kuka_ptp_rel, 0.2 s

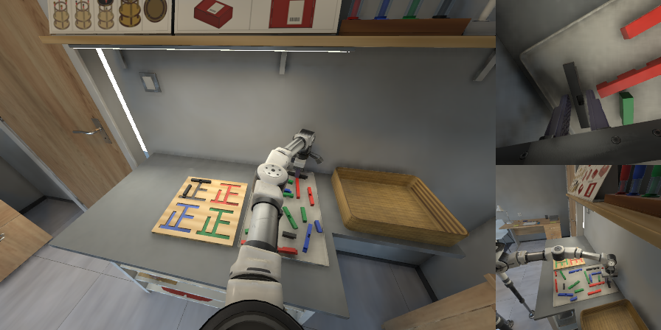R joints 1 90 98 34 84 82 77, 929 -224 25, 6 -3 -100, -93 37 -7, 24. Torso joints 616. Base. Head 3 38. Camera 256 4 600, 79 4 -62, 5 -100 0

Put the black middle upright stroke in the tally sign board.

PTP_REL {A1 0.22, A2 -0.09, A3 0.01, A4 -0.41, A5 0.00, A6 -0.01, A7 0.19}
GRIP(0.0)
